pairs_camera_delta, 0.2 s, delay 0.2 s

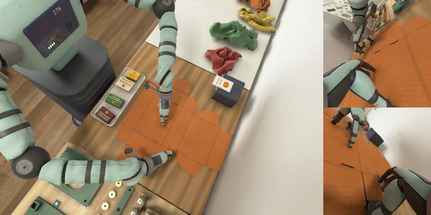R 4 219 750, 14 31 94, 92 -39 -1, 30, tips 10 10 91, 13 68 92, 5 37 62. L 3 38 820, -5 39 92, -11 -92 38, 64, tips 13 13 102, 12 -90 103, 6 -37 62. Base. Camera 780, 6 -38 -92

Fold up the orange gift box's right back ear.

R: position x=+2 y=-6 z=-7 rotation rx=+2.1 ry=+4.6 rz=-1.4 grip=-5 thumb thumb_x=+8 thumb_y=+4 thumb_z=-2 index index_x=+0 index_y=+0 index_z=-1 middle middle_x=+0 middle_y=+0 middle_z=-1 | L: position x=-1 y=+3 z=+9 rotation rx=+0.8 ry=-0.2 rz=+0.3 grip=-15 thumb thumb_x=+2 thumb_y=-8 thumb_z=+3 index index_x=+4 index_y=+6 index_z=+3 middle middle_x=+0 middle_y=+0 middle_z=+0 | base forward=+0 left=+0 turn_left=+0.0
